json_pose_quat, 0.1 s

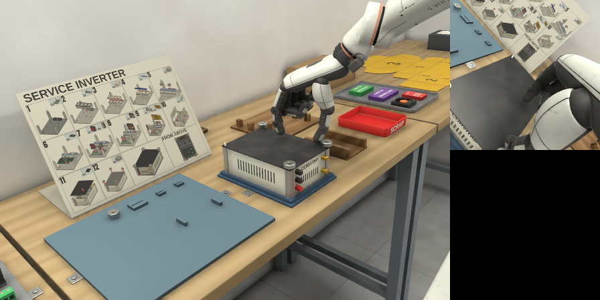R 554 -80 105, 10 2 -99, 97 24 10, 45, tips 24 22 177, 21 113 178, 9 62 106, -14 57 94, -30 55 84. Base. Camera 59 753 512, 60 -68 -42, -77 -64 -7
{"arm": {"position": [0.554, -0.080, 0.105], "rotation": [0.032, 0.616, 0.786, 0.040], "gripper": 0.045, "thumb": [0.024, 0.022, 0.177], "index": [0.021, 0.113, 0.178], "middle": [0.009, 0.062, 0.106], "ring": [-0.014, 0.057, 0.094], "little": [-0.030, 0.055, 0.084]}, "base": [0.000, 0.000, 0.000]}

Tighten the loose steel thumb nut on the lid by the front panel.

{"arm": {"position": [0.536, -0.092, 0.105], "rotation": [0.034, 0.616, 0.786, 0.041], "gripper": 0.047, "thumb": [0.022, 0.019, 0.177], "middle": [0.009, 0.062, 0.105]}}
